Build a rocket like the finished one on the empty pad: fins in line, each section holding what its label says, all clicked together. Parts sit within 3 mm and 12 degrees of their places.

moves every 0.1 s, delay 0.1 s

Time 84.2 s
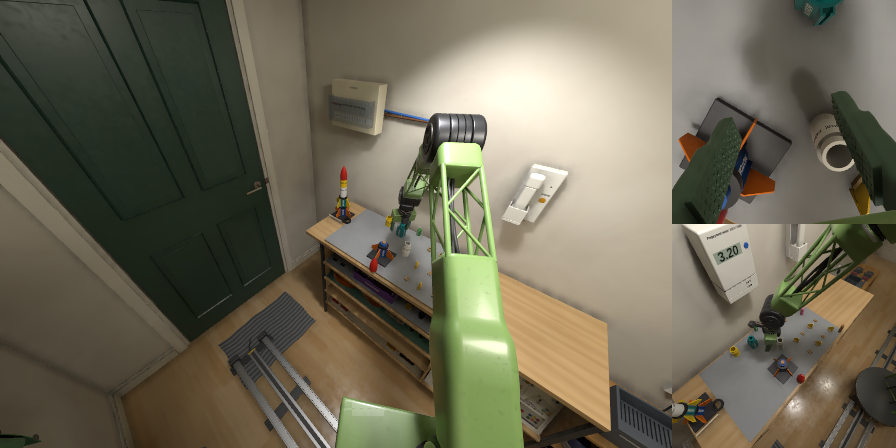C539 R585702483502597523600498504069e570552394

R528508524509508501500
R518505516506505501500
R509502508504503501500
R503501504502501500500
hold
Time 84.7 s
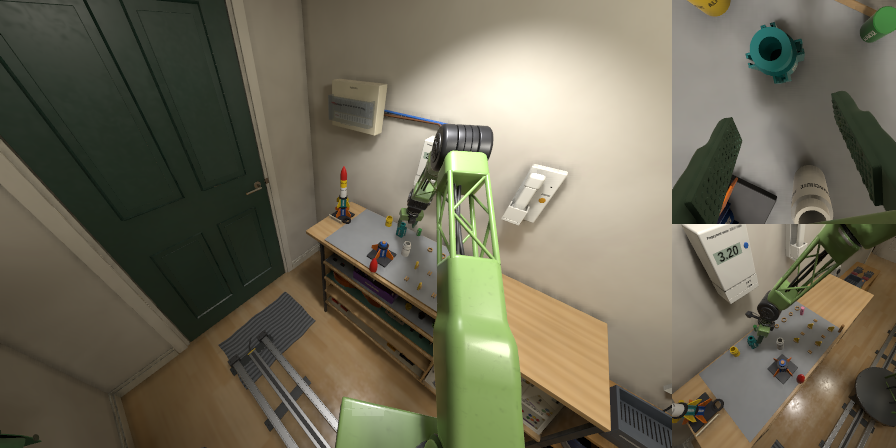C539 R596706492502594534600500492069e579559396

hold
R500503508
R501504517
R501508526
R501511529
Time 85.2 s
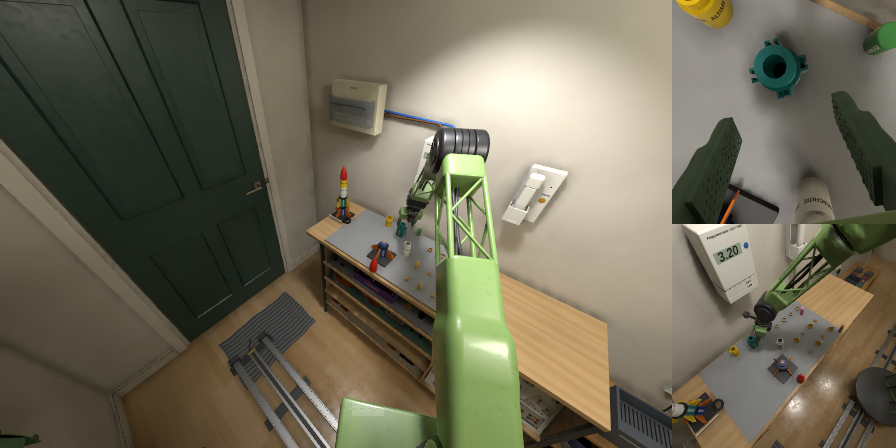C539 R596707497502594534600500493069e579561397

R501514523
R501517514
R501518507
R500521502
R500521500
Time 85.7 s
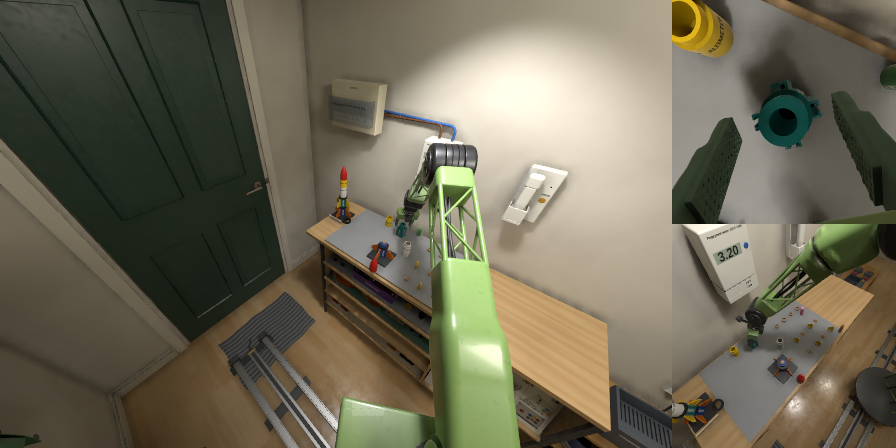C539 R596715505502594534600500493069e579573403

R500520499
R500520500
R500517501
R500510500
hold
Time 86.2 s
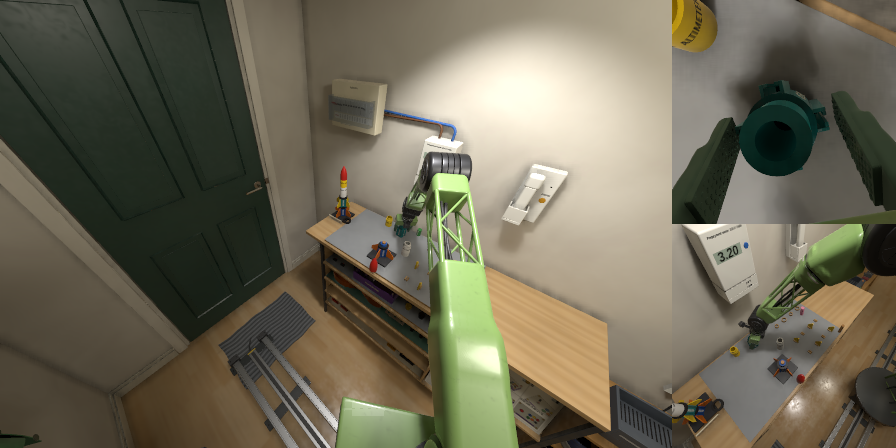C539 R596726506502594534600500493069e579581406

hold
hold
R500500500500500500460
R500500500500500500460
R500500500500500500460
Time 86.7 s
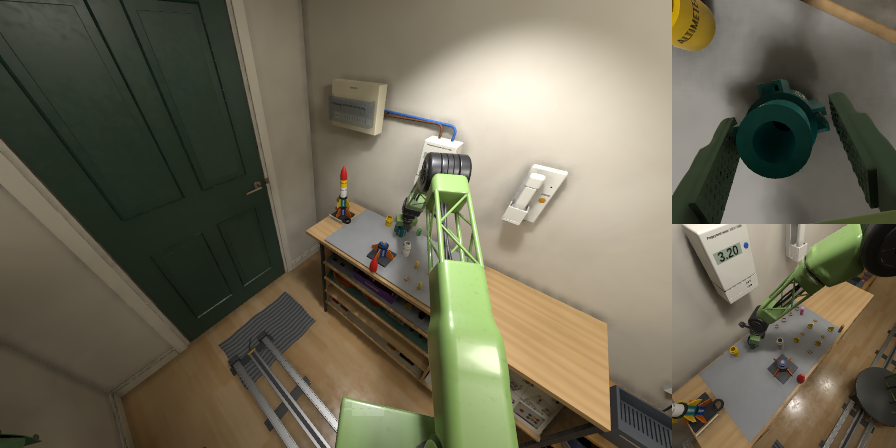C539 R596726505503594534600500493059e579582406

R500500500500500500460
R500500500500500500490
R500500500500500500490
R500500500500500500490
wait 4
R500493500
R500484500
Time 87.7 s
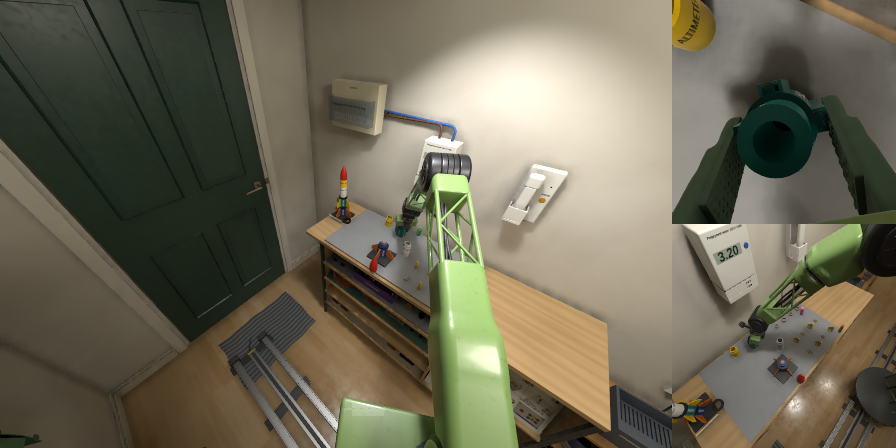C539 R596726505503594534600500493054e579582406

R500471500
R499462499
R498457498500501500500
R495459493499503500500
R486466482499508500500
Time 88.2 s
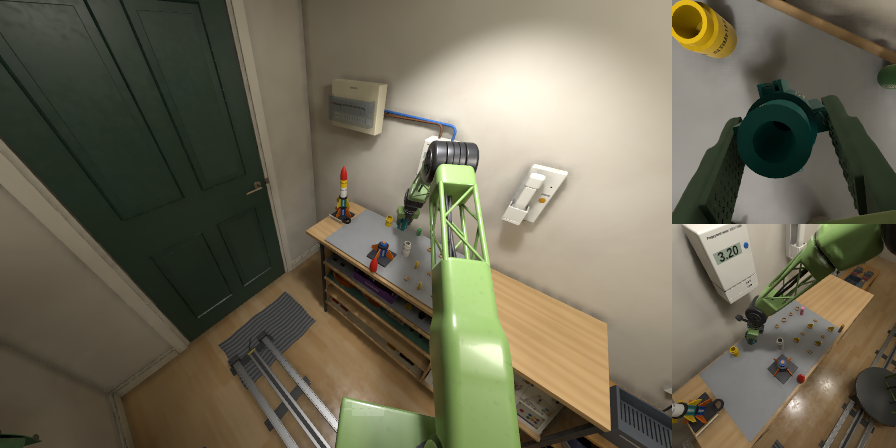C539 R596712505503594535600500493054e578570402

R476473471499513500500
R472481466499515500500
R472489466498515501500
R473494466498515501500
R473494466499515500500
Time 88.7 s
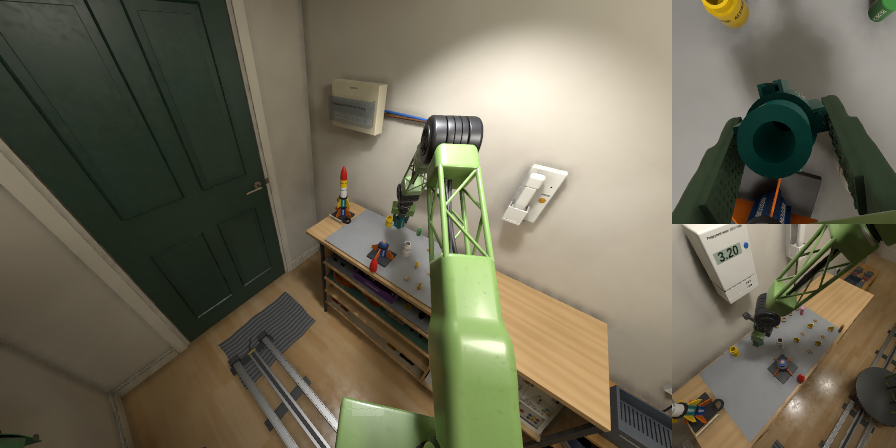C539 R584697491509594532596500471054e568551394

R474495467499514499500
R474496469500514499500
R475497469500514500500
R475497469500514500500
R477501470500513500500
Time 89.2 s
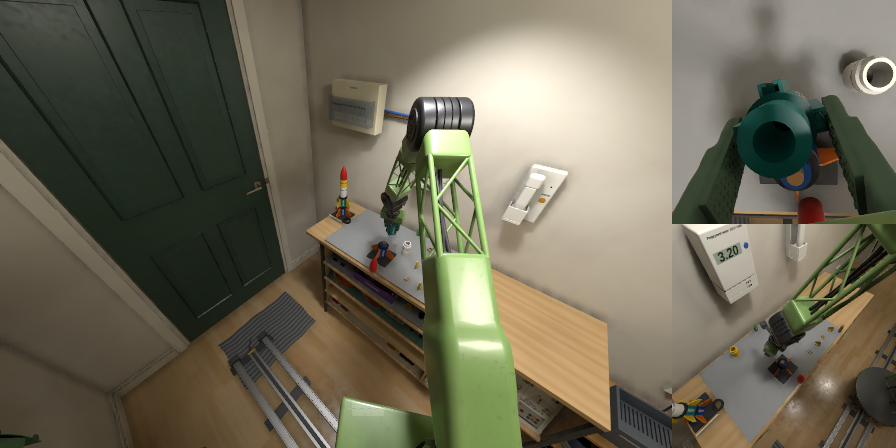C539 R570694473518594528584500446054e555541388

R478506473500512499500
R485511481500509499500
R491513490500505500500
R497509496
hold
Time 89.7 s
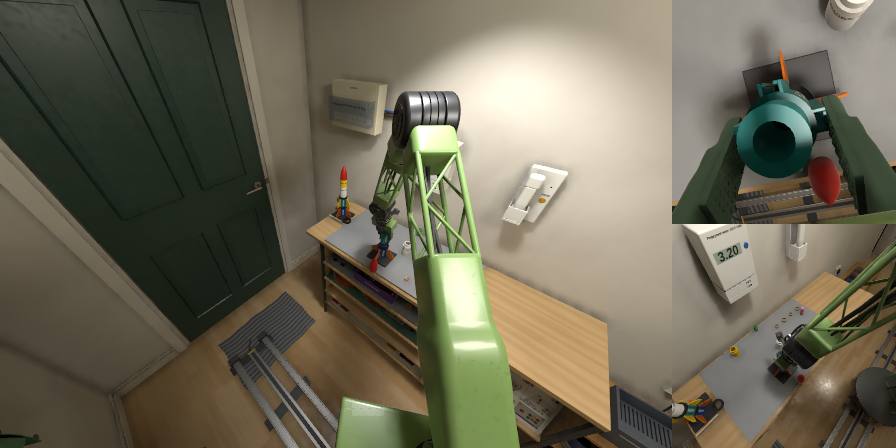C539 R560698462523594525573500432054e546539387

hold
hold
R500501500
R500503500
R501505501
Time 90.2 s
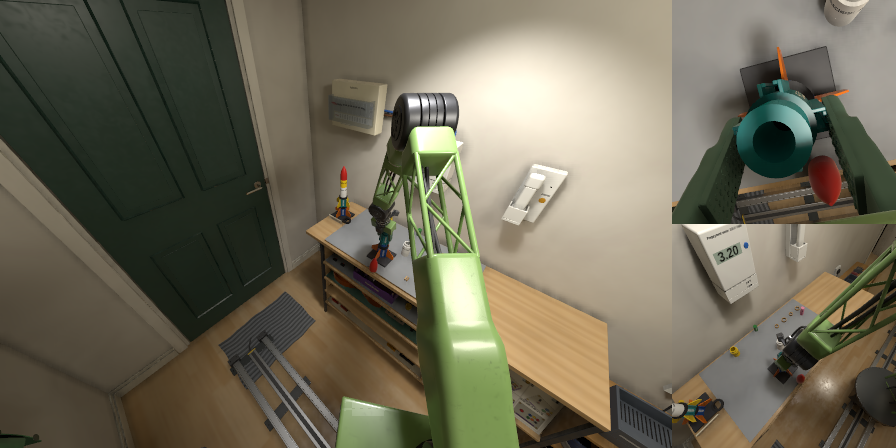C539 R560699462523594525573500432054e546539387

R501505501
R500505500
R500505500
R500506500
R500506500
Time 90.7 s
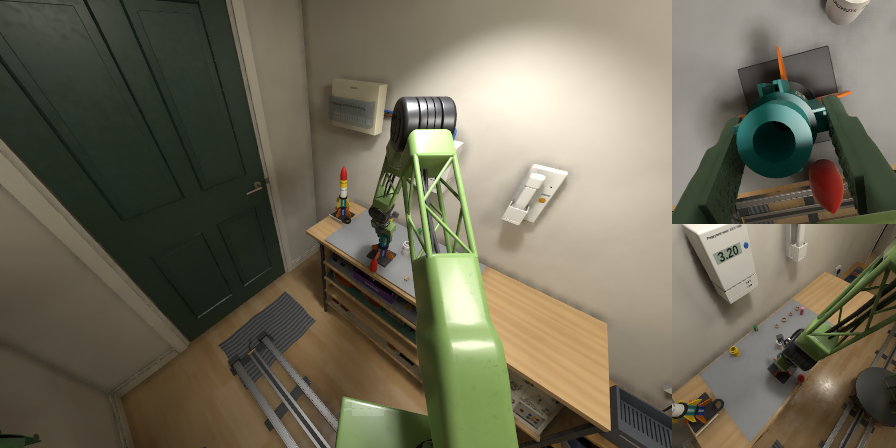C539 R560702462523594525573500432054e546541389

R500506500
R500506500
hold
R500500500
hold
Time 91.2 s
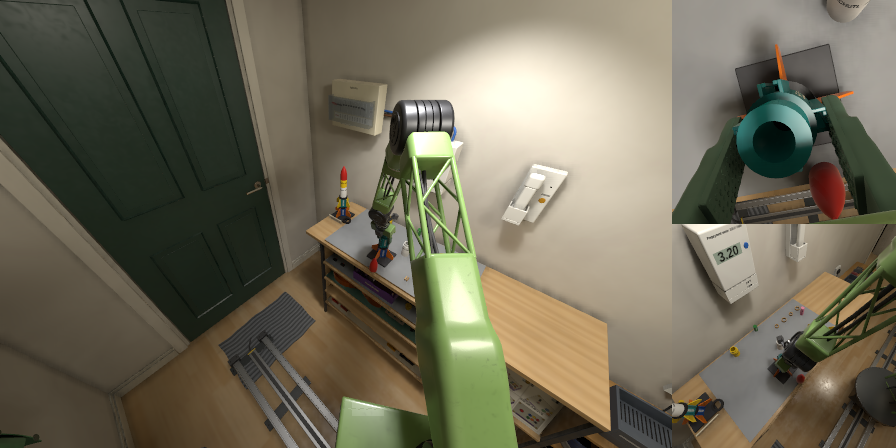C539 R560704462523594525573500432054e546543390

hold
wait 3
R500503500
R500505500
R500507500
R500509500
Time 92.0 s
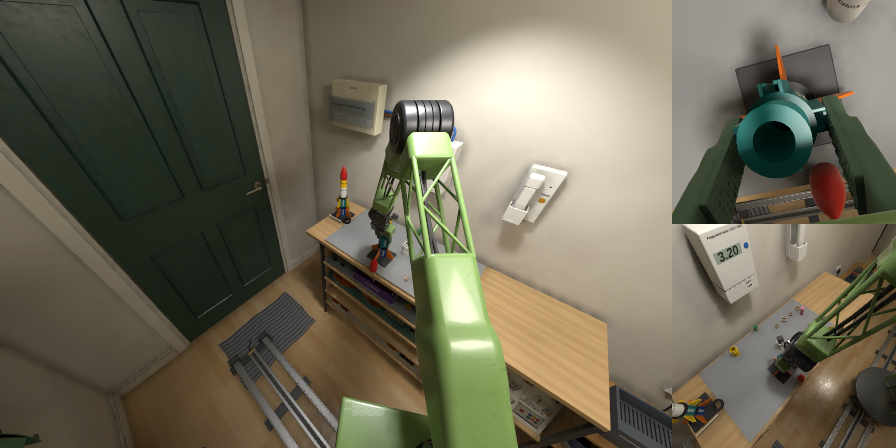C539 R560704462523594525573500432054e546543390

R500510500
R500511500
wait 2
R501508500
R501505500
R500502501
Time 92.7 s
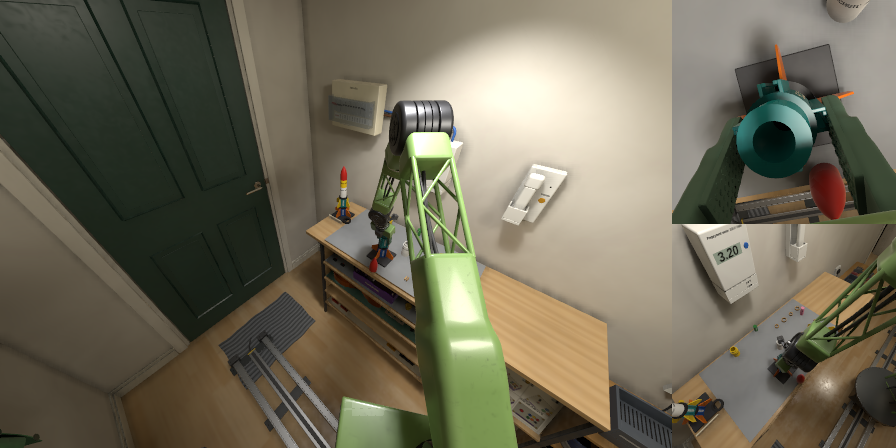C539 R560704462524594525573500432054e546544391

R500500500
R500498500
R500497500
R500497500
hold
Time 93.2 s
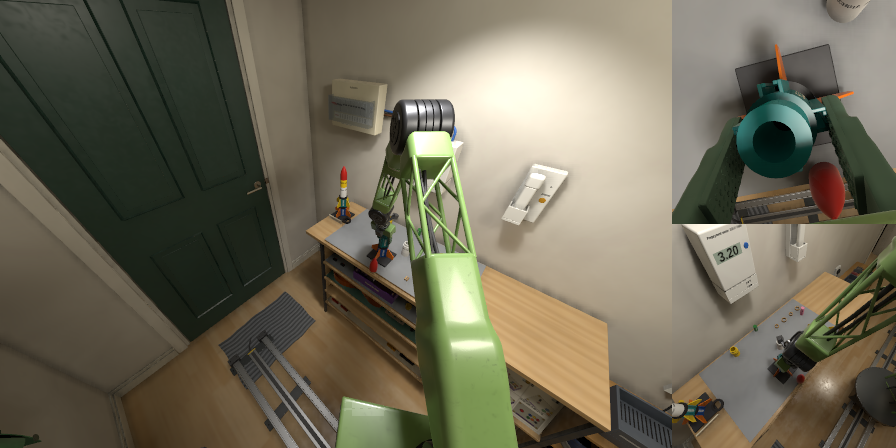C539 R560704462523594525573500432054e546543390

hold
R500501500
R500503500
hold
R500501500500500500512
hold
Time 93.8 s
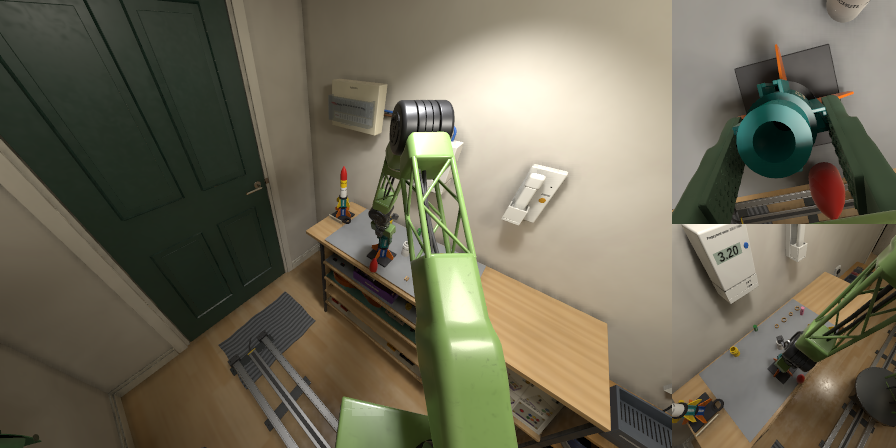C539 R560704462523594525573500432054e546543390

hold
hold
hold
hold
R500490500
R500478500
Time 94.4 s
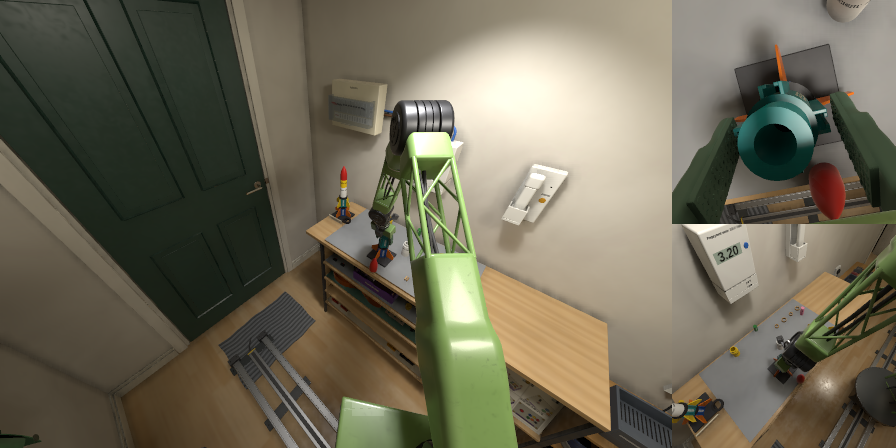C539 R560704462523594525573500432066e546544390

R501463499
R503456498500500500460
R511460493498500502460
R519471488496500504460
R523485488496500504466
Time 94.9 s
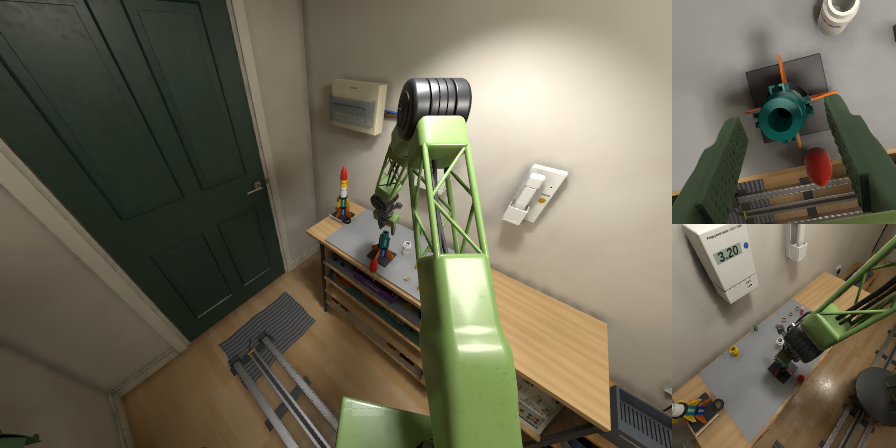C539 R563686460522595524573500432052e549531381

R519494488496500503500
R517500489496500503500
R520504488496500504500
R529512483495500505500
R536521478493500506500
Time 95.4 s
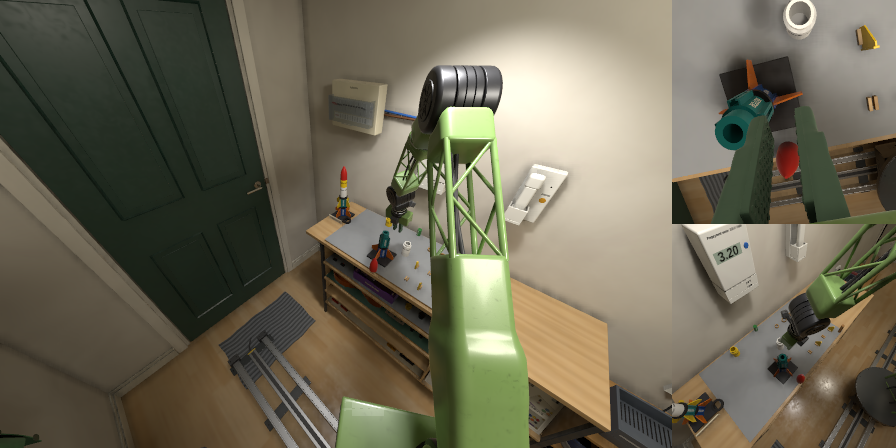C539 R573683453515597517573500432018e558526376

R540532476492501507500
R539540476492501507500
R535542478493500506500
R530539481494500505500
R521528486496500503500
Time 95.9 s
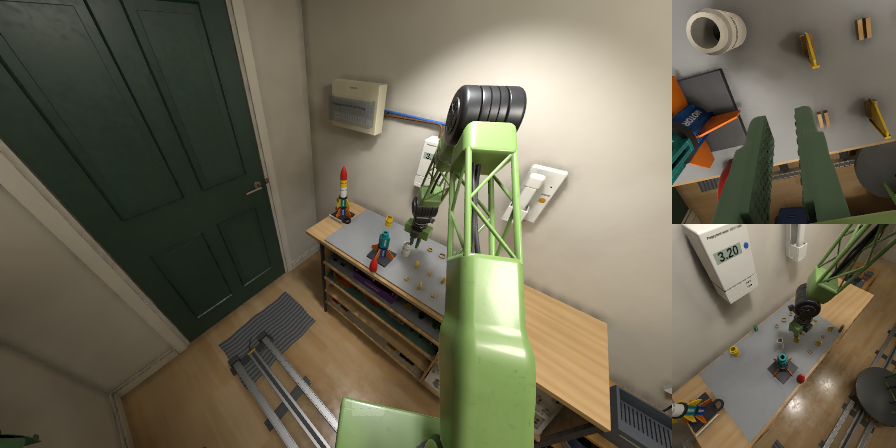C539 R593700441504600504573500431018e578537382

R512519492498500502500
R505509497
hold
hold
hold
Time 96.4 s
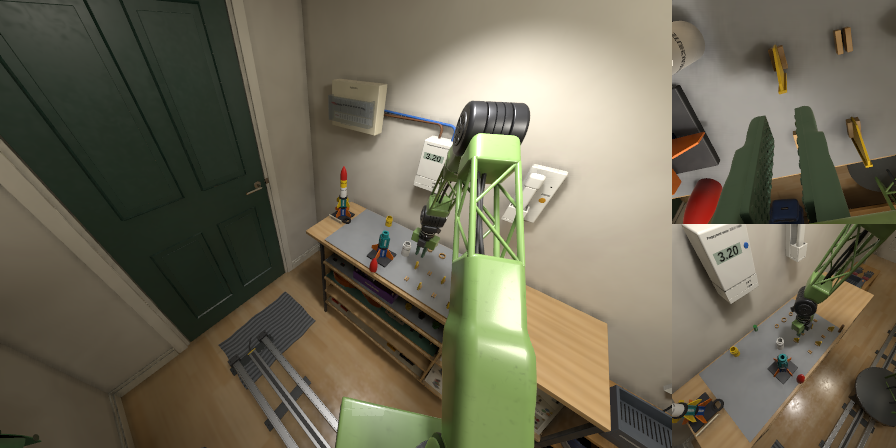C539 R599709437500600500573500431018e585543385

hold
R502507502
R504515505
R507526508
R508532509
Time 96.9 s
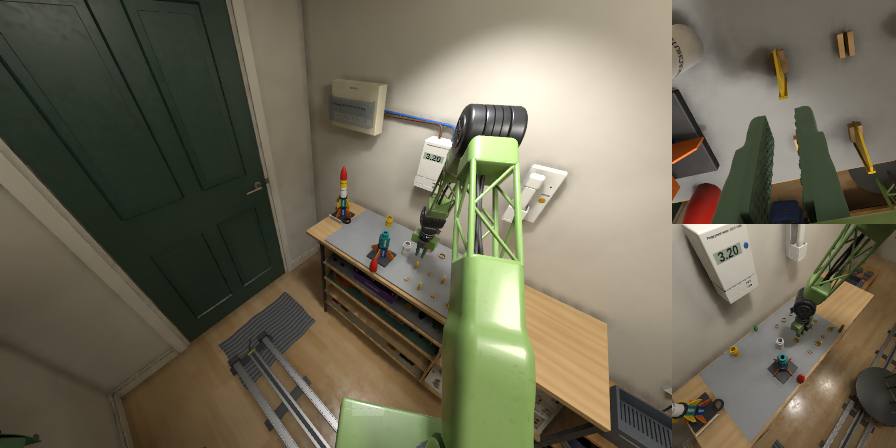C539 R600712438500600500573500431018e586546387

R506533507
R504530504
R502522501
R501516500
R500508500
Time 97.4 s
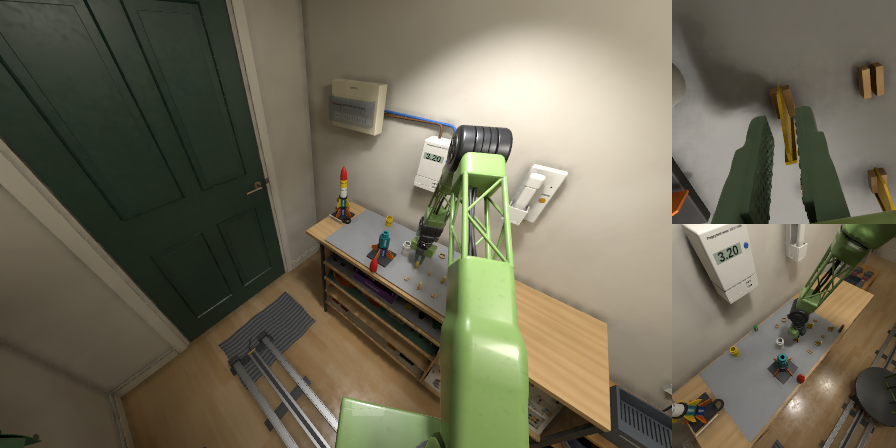C539 R603727441500600500573500431018e590560394

hold
hold
hold
R500500500500500500482
hold
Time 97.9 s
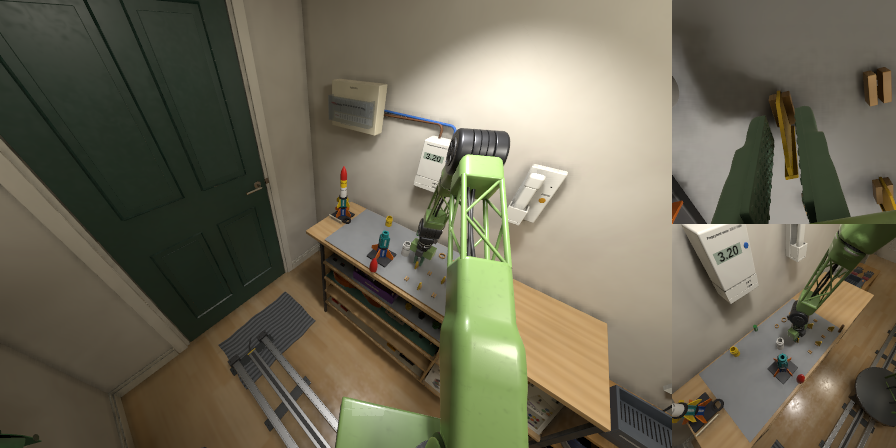C539 R603730441500600500573500431018e590561395

hold
hold
hold
hold
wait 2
R500493500
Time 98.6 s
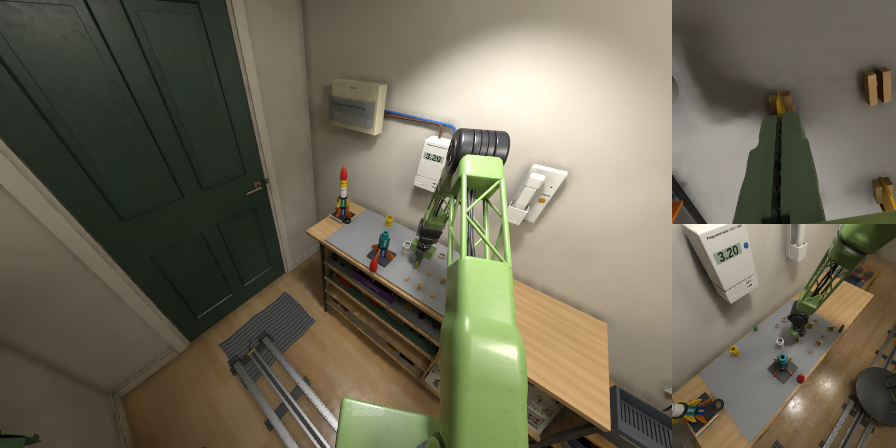C539 R603730441500600500573500431001e590561395

R500484500
R500472500
R499463500
R497453502
R493448505
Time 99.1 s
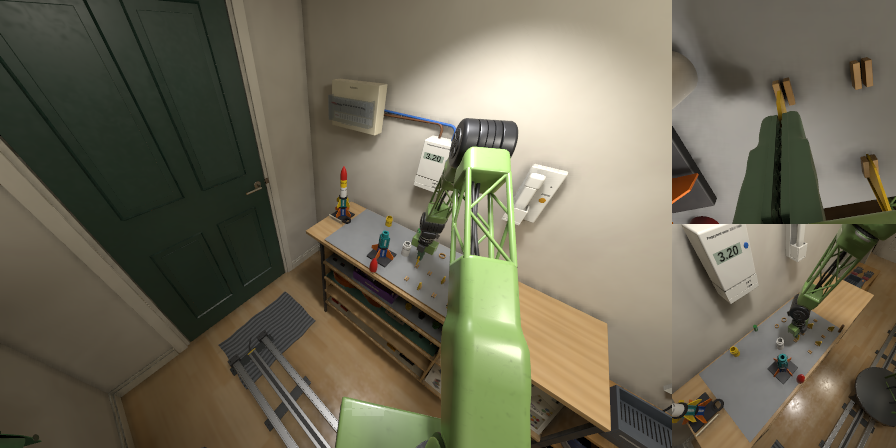C539 R603719441500600500573500431001e588553390

R486453511
R480463515
R481477514
R485485512
R486488511
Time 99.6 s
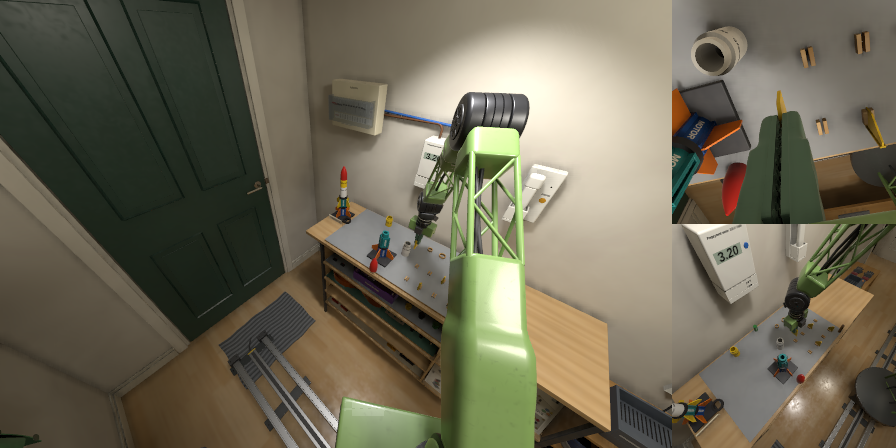C539 R596697447500600500573500431001e580538383

R483488513
R475486519
R468485525
R467488524
R473493519
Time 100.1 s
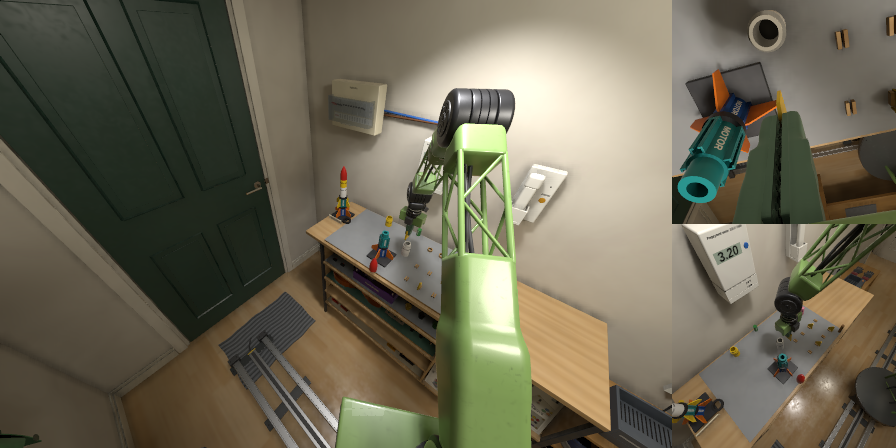C539 R584690456500600500573500431001e571537383

R481498514
R485500511
R483502513
R480504516
R482507514
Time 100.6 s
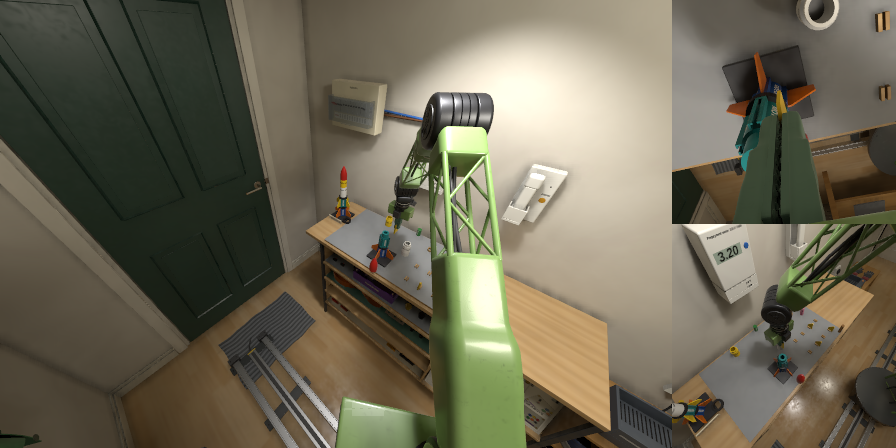C539 R572688464500600500573500431001e563540387

R488508509
R495505504
hold
hold
hold
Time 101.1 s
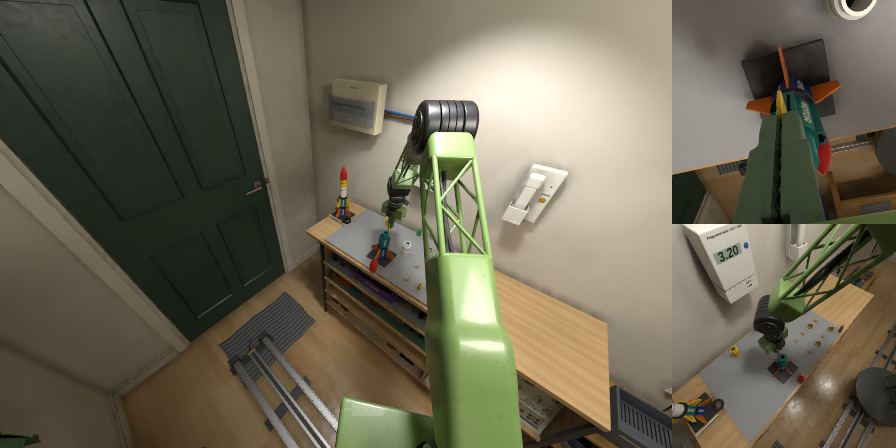C539 R567691469500600500573500431001e560543389

R500501500
R500503500
R501504500
R501505500
R500506500500499500500
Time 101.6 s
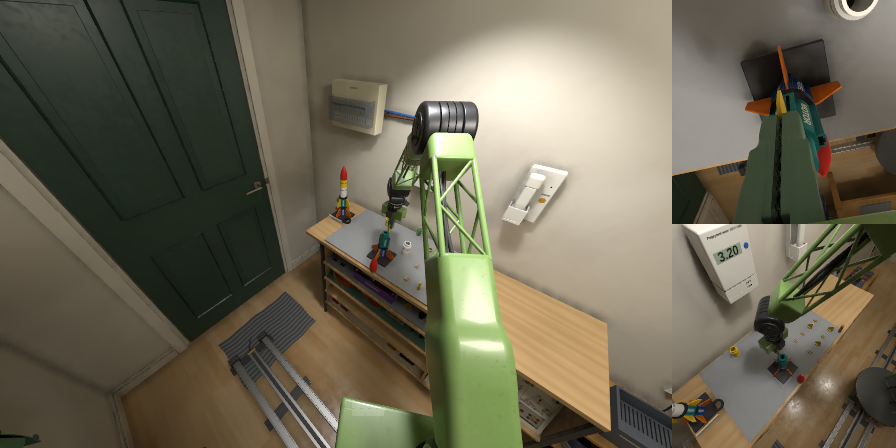C539 R567692469500600500573500431001e560544390

R500506500
R500506500
R500506500
R500506500
R500506500
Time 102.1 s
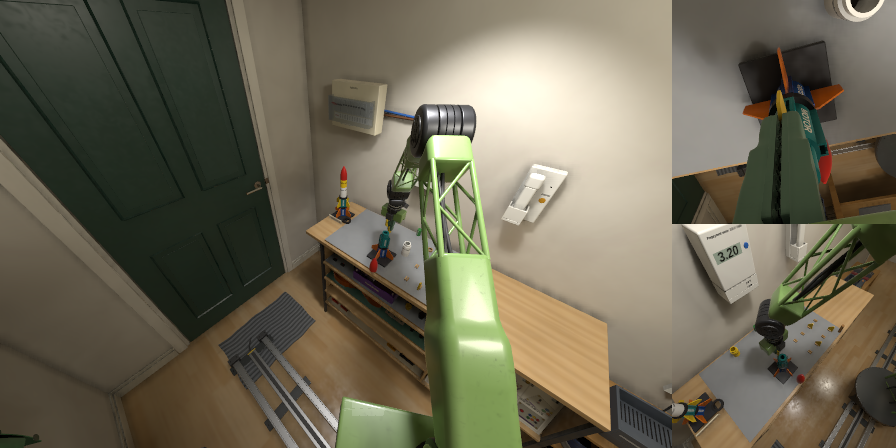C539 R567695469500600500573500432001e560546391

R500506500
R500506500
R500506500
R500505500
R500505500
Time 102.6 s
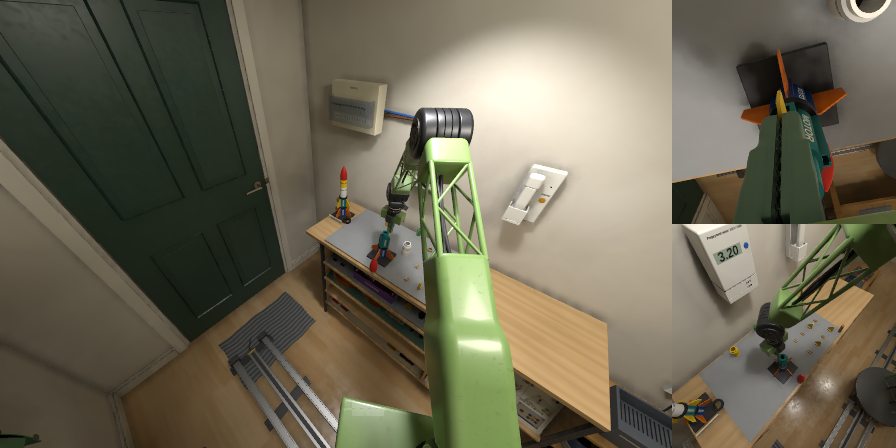C539 R567699469500600500573500432001e560548393

R500505500
R500506500
R500506500
R500506500
R500505500
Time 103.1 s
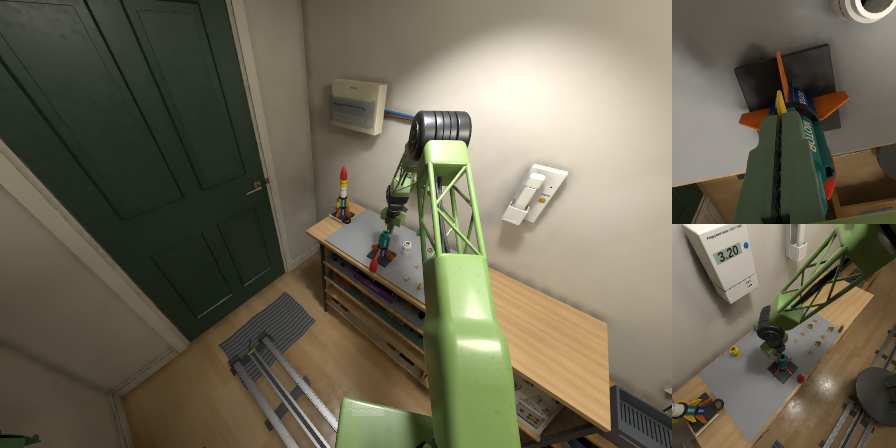C539 R567702469500600500573500432001e561550394

R500506500
R500506500
R500506500
R500506500
R500506500
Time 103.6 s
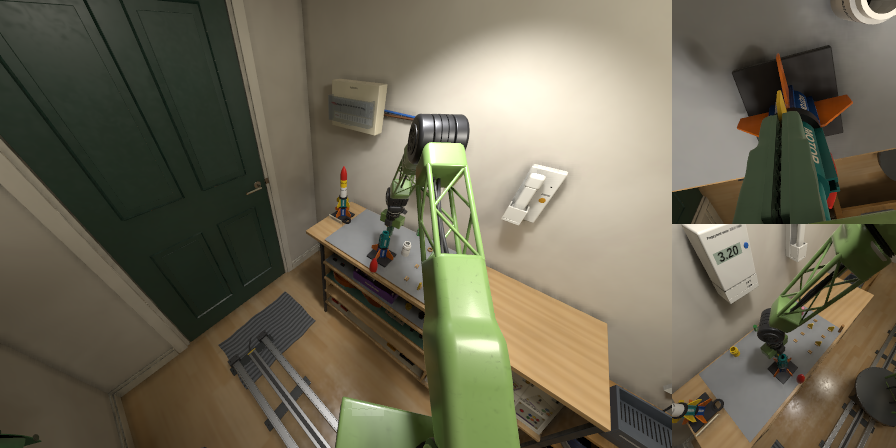C539 R567705469500600500573500432001e561552395

R500505500
R500505500
hold
hold
R500500500
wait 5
R500500500500500500510
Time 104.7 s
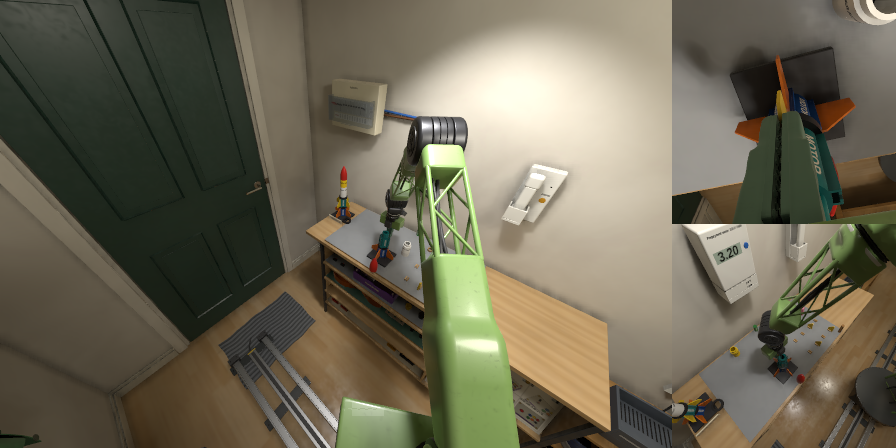C539 R567707469500600500573500432001e561554396

R500500501500500500508
hold
R500500500
hold
hold
R500490500
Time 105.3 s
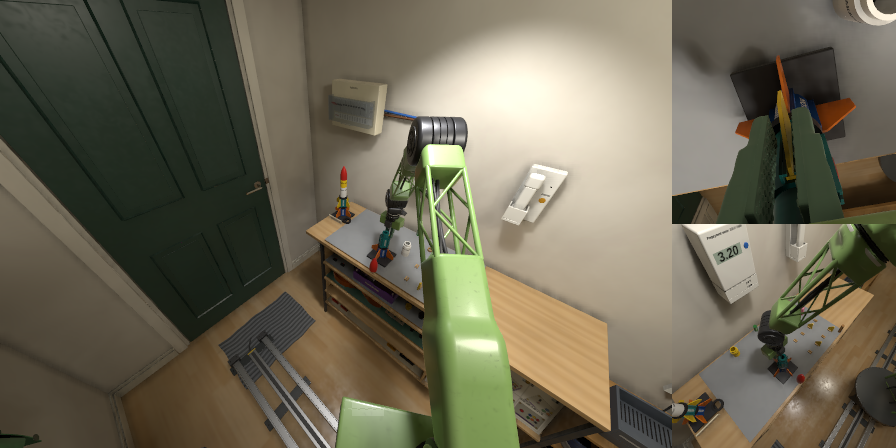C539 R567707469500600500573500432014e561554396

R500478500
R500463499
R501456497500500500504
R506460488
R510470478
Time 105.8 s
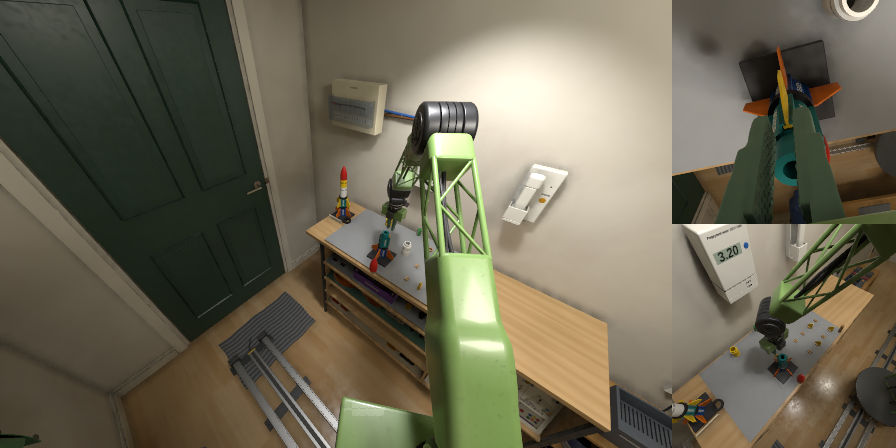C539 R567690468500600501573500432018e560544390

R511484476
R509493479
R508500480
R509502477
R514507467
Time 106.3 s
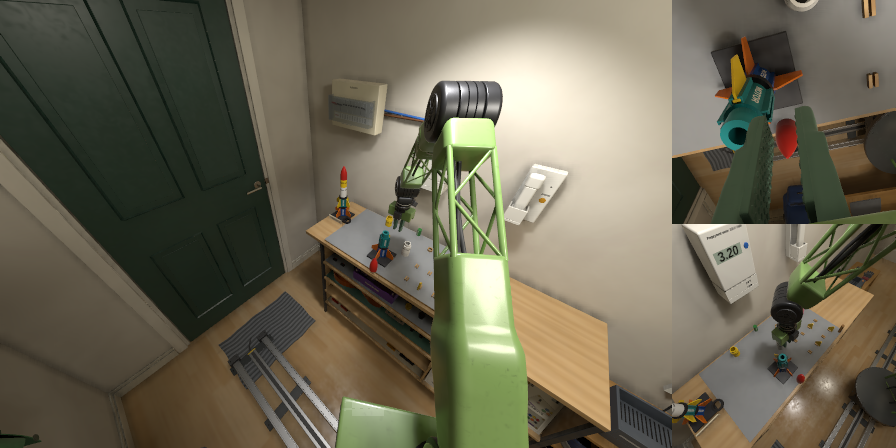C539 R573685455500600501573500432018e563533382

R519513456
R522520449499501500500
R522525447
R523530446
R522530446
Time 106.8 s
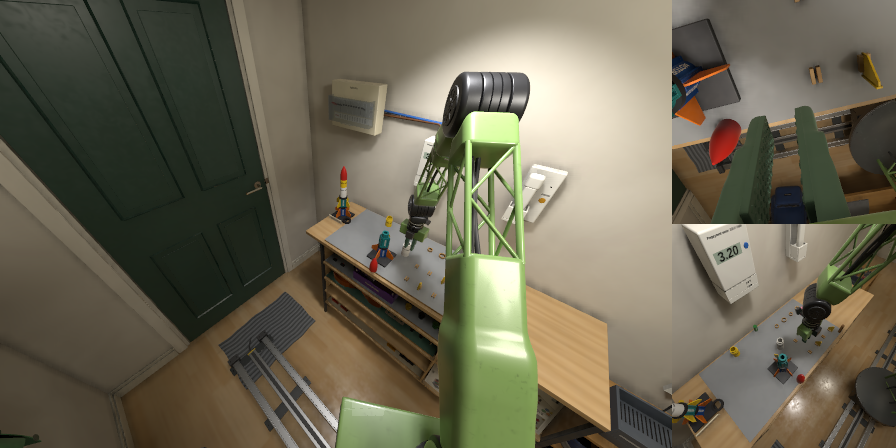C539 R582693433500600500573500432018e571529377

R521529449
R519526455
R515520466
R510513476500500500500
R504506488
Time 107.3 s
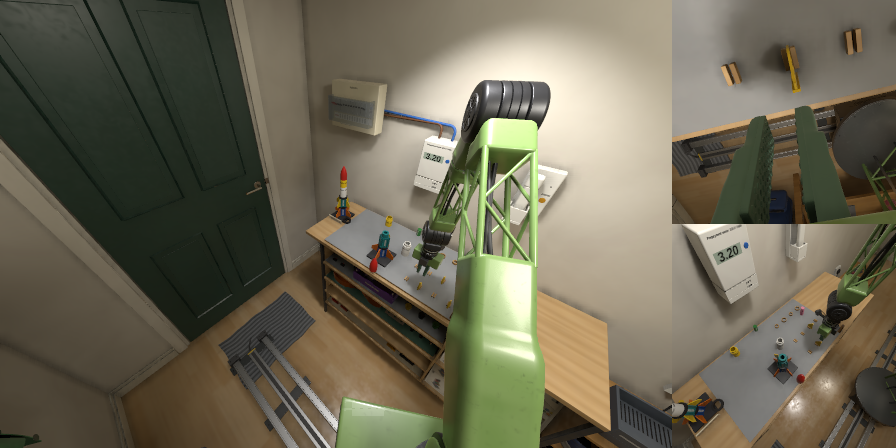C539 R592708407500600500573500432018e583533377

R501502496
hold
hold
hold
hold
R503507503
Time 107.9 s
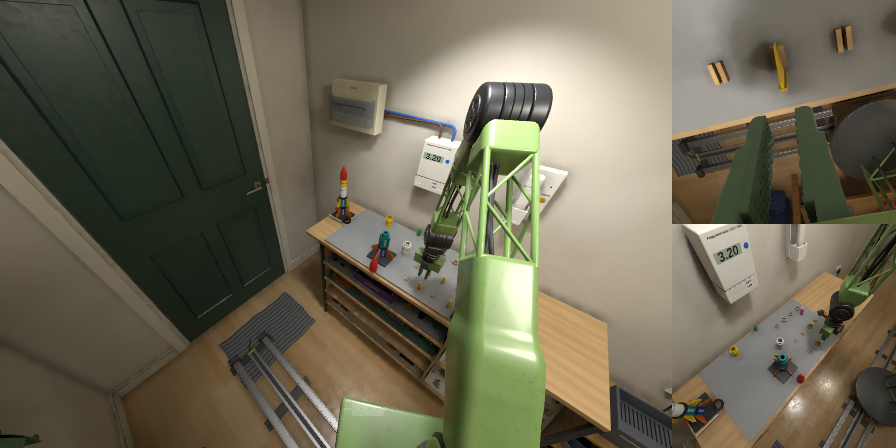C539 R593709405500600500573500432018e585533377

R505515505
R508526508
R508532509
R507534507
R504530504
